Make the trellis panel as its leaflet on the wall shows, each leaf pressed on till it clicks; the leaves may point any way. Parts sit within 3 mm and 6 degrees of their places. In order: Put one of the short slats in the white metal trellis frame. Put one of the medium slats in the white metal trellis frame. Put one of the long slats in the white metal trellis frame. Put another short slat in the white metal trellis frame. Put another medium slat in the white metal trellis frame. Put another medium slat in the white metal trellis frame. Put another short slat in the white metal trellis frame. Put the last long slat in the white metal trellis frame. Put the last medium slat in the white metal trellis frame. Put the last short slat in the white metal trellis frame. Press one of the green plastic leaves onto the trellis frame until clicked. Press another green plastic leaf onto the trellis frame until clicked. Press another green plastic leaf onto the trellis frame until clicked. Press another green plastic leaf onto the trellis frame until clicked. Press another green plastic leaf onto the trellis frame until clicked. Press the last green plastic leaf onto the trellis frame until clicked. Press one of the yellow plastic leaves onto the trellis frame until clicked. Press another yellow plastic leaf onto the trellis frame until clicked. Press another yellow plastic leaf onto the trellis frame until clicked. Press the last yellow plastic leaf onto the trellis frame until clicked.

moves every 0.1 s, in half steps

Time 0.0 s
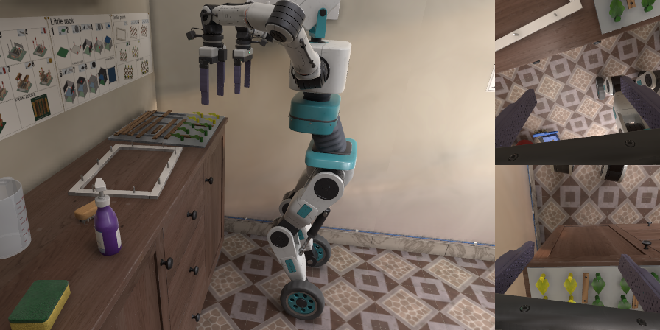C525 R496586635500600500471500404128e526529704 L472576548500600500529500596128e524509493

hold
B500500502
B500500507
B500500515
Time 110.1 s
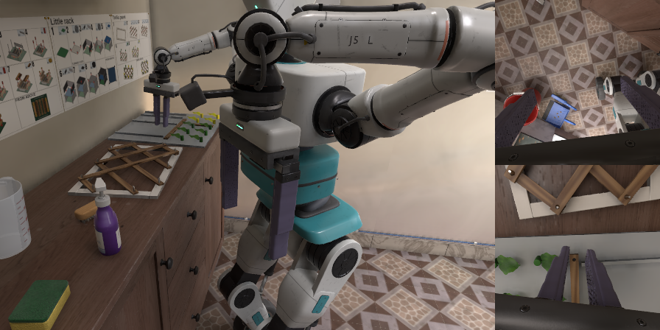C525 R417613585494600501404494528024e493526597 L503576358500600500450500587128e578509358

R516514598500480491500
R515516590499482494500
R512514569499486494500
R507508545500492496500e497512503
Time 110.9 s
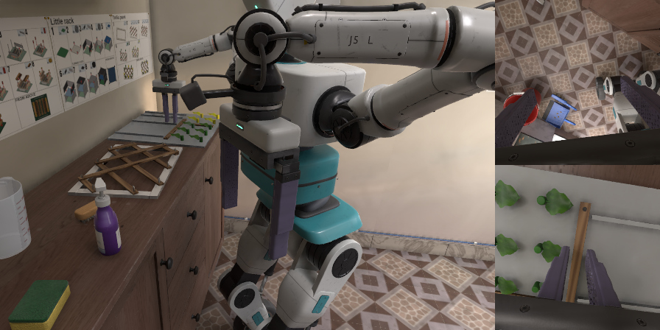C525 R421617607500600499401500513024e493529598 L503576358500600500450500587128e578509358

hold
R500502513
R502506528
R503512540
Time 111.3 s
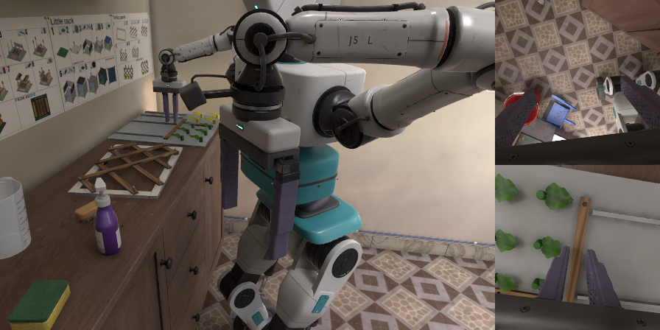C525 R422617610500600500401500513024e493529598 L503576357500600500450500587128e578509358

R505516548
R505518548
R504520542
R503524531
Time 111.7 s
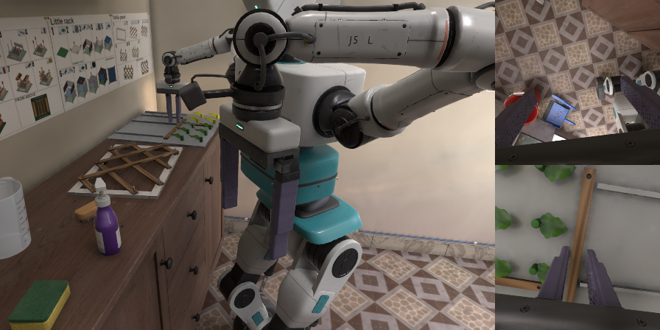C525 R423621619500600499401500513024e491532599 L503576358500600500450500587128e578509358

R502528519
R500528509
R501526502
R500520500
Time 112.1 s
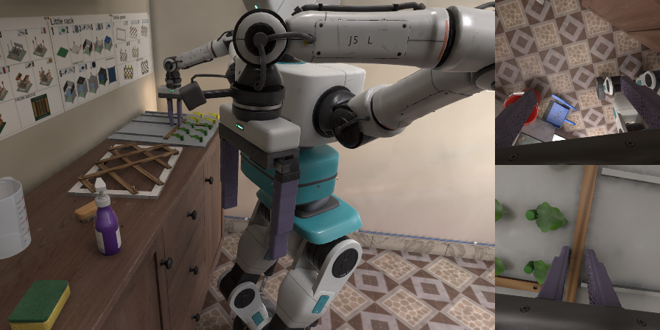C525 R423627622500600499401500513024e490534599 L503576358500600500450500587128e578509358

R500516500
hold
hold
R500500500
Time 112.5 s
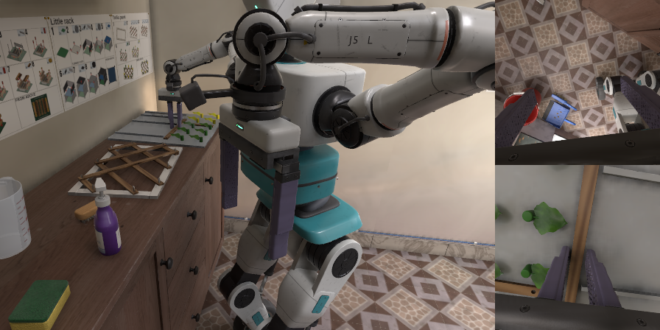C525 R423629622500600500401500513024e489534599 L503576358500600500450500587128e578509358

R500500500502500499475
hold
R500500500500500500500
hold
hold
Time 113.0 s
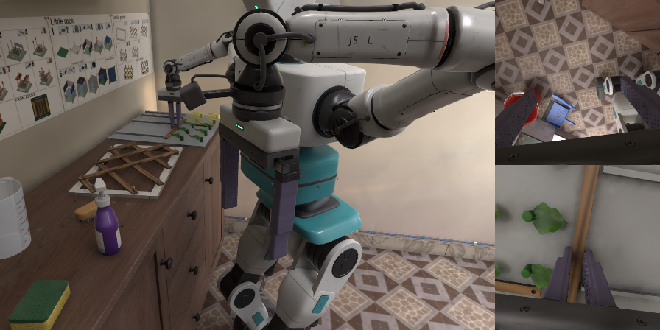C525 R423629622500600500401500513017e489534599 L503576358500600500450500587128e578509358

hold
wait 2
R500484500e510504502
R500462496e513496500
R499440483500502500500
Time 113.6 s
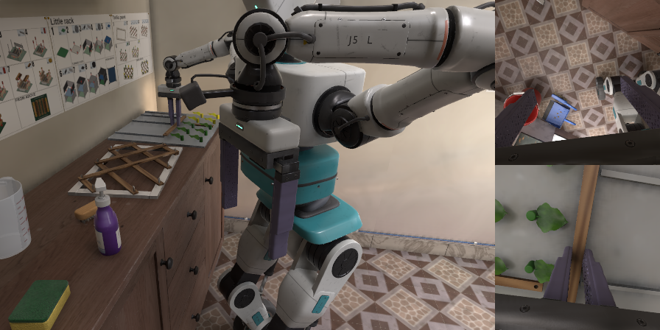C525 R423624621500600500401500514017e491534599 L503576358500600500450500587128e578509358

R499428463500504500500
R495444432500508500500
R494468406499512498500
R494486395497514499500
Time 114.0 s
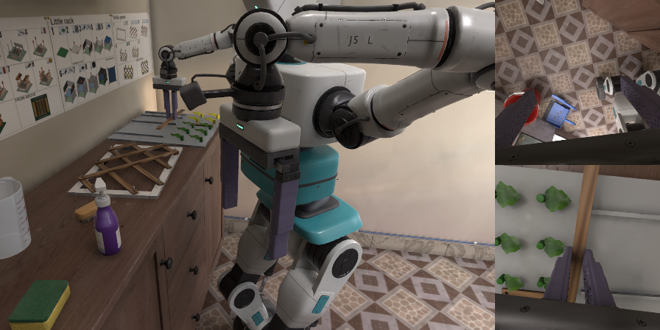C525 R422614608500600501402500519017e494528598 L503576358500600500450500587128e578509358

R493492393498514501500e497492497
R492494391498516501500
R491496390497518499500
R492498391497518499500
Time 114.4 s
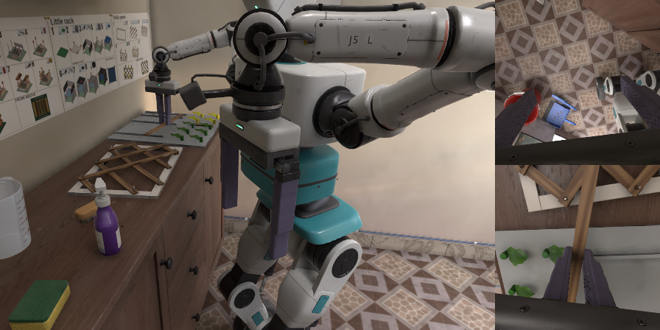C525 R420612582500600501406500533017e491526597 L503576358500600500450500587128e578509358

R493498393498518501500
R492498391498520501500
R492498391498520501500e451522498
R493500393499520498500e439534497
